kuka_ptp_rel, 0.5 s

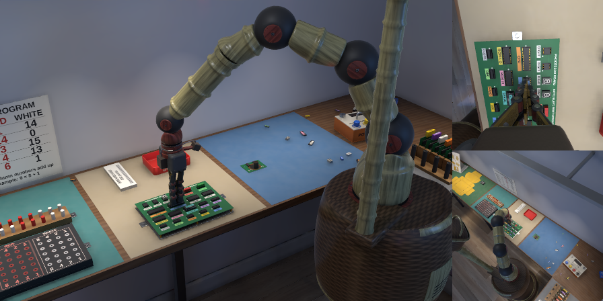R joints -32 28 30 81 0 41 -43, 556 328 44, 0 0 -100, 97 -26 0, 0. Torso joints 249. Base. Camera -520 1213 990, 60 -63 -49, -73 -69 -1

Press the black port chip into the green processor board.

PTP_REL {A1 -0.01, A2 -2.07, A3 -0.41, A4 1.12, A5 -0.01, A6 1.16, A7 0.02}
GRIP(0.3)
